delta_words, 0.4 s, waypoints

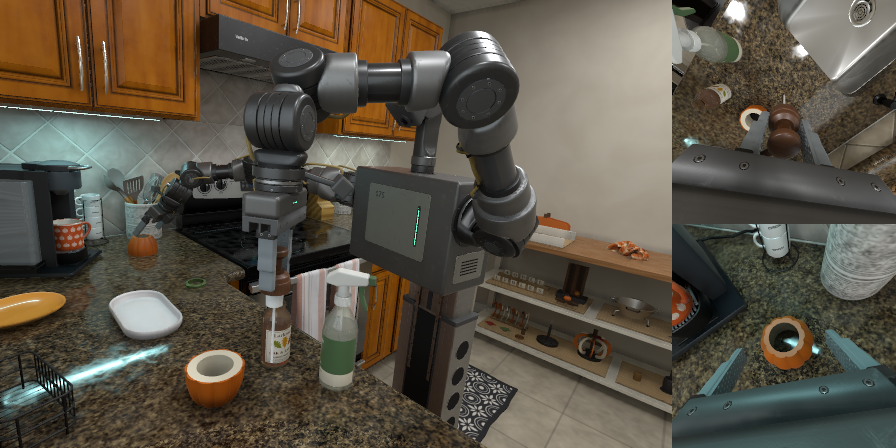R -681 384 1314, -63 77 12, 20 0 98, 110. L -71 192 475, 0 100 0, -23 0 -97, 41. Base. Camera 480, 2 23 97, 100 -8 0

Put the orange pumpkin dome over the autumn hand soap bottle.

R left 10 down 22 away 2 L right 0 close 10 B500500500
